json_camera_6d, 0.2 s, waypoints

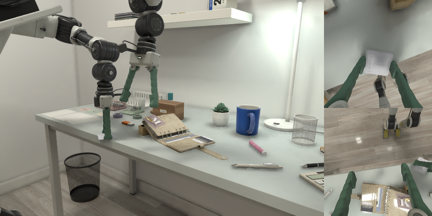R -78 -22 842, -15 99 5, -77 -15 62, 124. L -228 102 1052, 0 98 22, 29 21 -93, 67. Camera 346, 0 -98 -22
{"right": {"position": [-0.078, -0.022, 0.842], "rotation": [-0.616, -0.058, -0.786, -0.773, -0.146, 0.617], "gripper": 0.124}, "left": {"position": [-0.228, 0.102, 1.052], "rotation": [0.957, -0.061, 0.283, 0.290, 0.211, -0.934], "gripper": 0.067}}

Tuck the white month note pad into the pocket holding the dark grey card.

{"right": {"position": [-0.078, -0.022, 0.842], "rotation": [-0.616, -0.058, -0.786, -0.773, -0.146, 0.617], "gripper": 0.124}, "left": {"position": [-0.227, 0.106, 1.042], "rotation": [0.892, -0.097, 0.441, 0.452, 0.197, -0.870], "gripper": 0.066}}
